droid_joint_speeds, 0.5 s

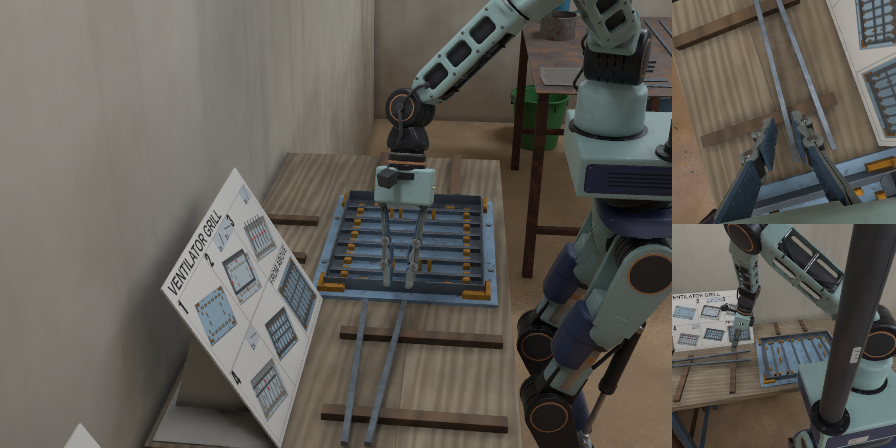R joints -70 48 -43 109 -102 -45 71, 411 383 110, 3 36 -93, 100 -7 0, 23. Torso joints 405. Base. Camera 334 1696 860, 12 -89 -45, -99 -13 -2

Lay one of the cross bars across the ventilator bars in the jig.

[-0.04, 0.23, 0.09, -0.34, -0.01, 0.03, 0.29, 0.84, 0.000, 0.000, 0.000, 0.000]
